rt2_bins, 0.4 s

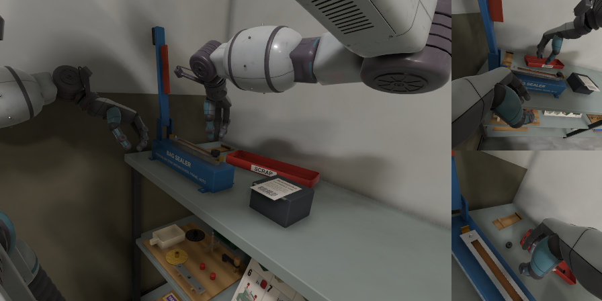R 530 175 141, 0 -1 -100, 93 37 -1, 34, tips 21 30 153, 34 85 155, 10 85 155. L 293 273 106, 6 -71 -70, -98 -19 11, 30, tips 21 -33 153, 30 -83 155, 6 -83 155. Base. Camera -27 -439 334, 68 68 -29, 72 -68 10

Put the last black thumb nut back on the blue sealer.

0 147 153 128 128 128 185 183 128 128 128 128 128 128 128 128 128 128 128 128 128 128 128 189 128 128 128 128 128 128 128 128 128 128 128 128
